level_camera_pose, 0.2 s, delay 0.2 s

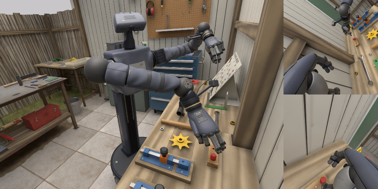R 229 394 401, 37 93 4, 8 2 -100, 49, tips 15 14 124, 24 79 125, 6 79 125, -10 40 66, -22 39 59. L 391 206 808, 28 92 -26, 15 23 96, 47, tips 15 -16 124, 24 -78 126, 7 -78 125, -10 -40 66, -21 -39 59. Base. Camera 508, -3 42 90, 100 8 0
R557599350537593504508502400049t500500500i500500500m500500500r500500500l500500500 L598552452528592474515523596047t500500500i500500500m500500500r500500500l500500500 B500500500

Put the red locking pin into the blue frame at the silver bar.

R559607350540592507516501401049i501501501m500501500 L598551452528592474515523596048r500500499
